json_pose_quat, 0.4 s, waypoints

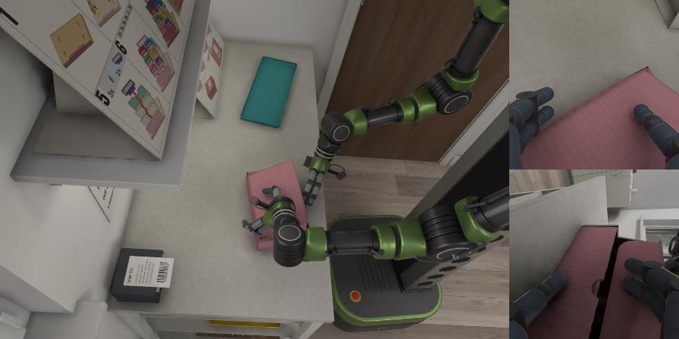R 454 -4 862, 43 84 -34, 9 34 94, 66, tips 0 -42 145, 12 42 146, -12 41 147. L 601 25 889, 36 -52 -77, -50 -81 31, 90, tips 0 54 145, 12 -53 147, -12 -53 147. Base. Camera 711 508 1823, -10 -55 -83, -99 8 7
{"right": {"position": [0.454, -0.004, 0.862], "rotation": [0.157, 0.161, 0.804, 0.551], "gripper": 0.066, "thumb": [0.000, -0.042, 0.145], "index": [0.012, 0.042, 0.146], "middle": [-0.012, 0.041, 0.147]}, "left": {"position": [0.601, 0.025, 0.889], "rotation": [0.228, 0.918, -0.211, 0.248], "gripper": 0.090, "thumb": [0.000, 0.054, 0.145], "index": [0.012, -0.053, 0.147], "middle": [-0.012, -0.053, 0.147]}, "base": [0.000, 0.000, 0.000]}

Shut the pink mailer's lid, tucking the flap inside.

{"right": {"position": [0.453, -0.006, 0.860], "rotation": [0.171, 0.140, 0.806, 0.548], "gripper": 0.067, "middle": [-0.012, 0.040, 0.147]}, "left": {"position": [0.600, 0.024, 0.885], "rotation": [0.204, 0.916, -0.235, 0.252], "gripper": 0.087, "thumb": [0.000, 0.051, 0.146]}, "base": [0.000, -0.001, 0.000]}
